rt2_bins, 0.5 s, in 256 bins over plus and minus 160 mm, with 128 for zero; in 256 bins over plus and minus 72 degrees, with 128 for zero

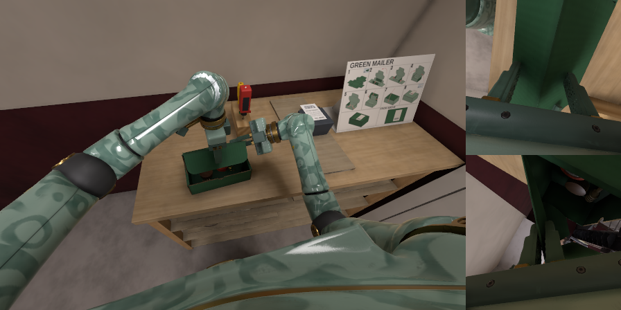R 477 -121 142, 28 86 -42, -75 -8 -65, 7. L 445 -51 161, 0 1 -100, 100 1 0, 61. Base. Head -15 53. Camera 116 -19 573, 58 -16 -80, -26 -97 0

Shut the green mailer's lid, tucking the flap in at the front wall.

0 129 124 129 128 128 128 127 131 128 122 128 128 128 135 128 128 128 128 128
